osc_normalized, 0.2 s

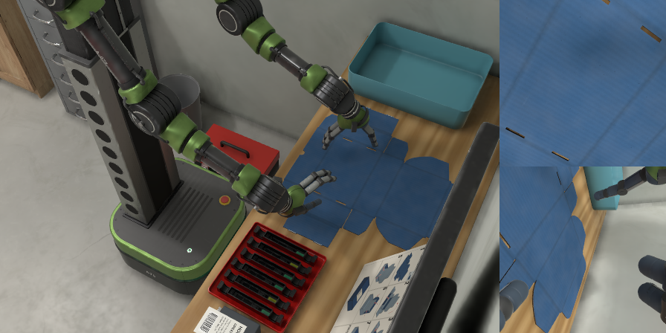R 668 -73 164, 42 84 -34, 15 31 94, 85, tips 0 -51 145, 12 50 146, -12 50 146. L 654 145 120, 0 0 -100, 89 46 0, 126, tips 0 75 145, 12 -74 147, -12 -74 147. Base. Camera 1010 -932 1522, -33 49 -80, 86 50 -5

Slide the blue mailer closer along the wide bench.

[0.002, 0.001, -0.015, 0.000, 0.000, 0.000, -0.34, 0.000, 0.000, 0.000, 0.000, 0.000, 0.000, 0.000, 0.000, 0.000, 0.000, 0.001, -0.013, 0.000, 0.000, 0.000, -1.00, 0.000, 0.000, 0.000, 0.000, 0.000, 0.000, 0.000, 0.000, 0.000, 0.000, 0.000, 0.000]
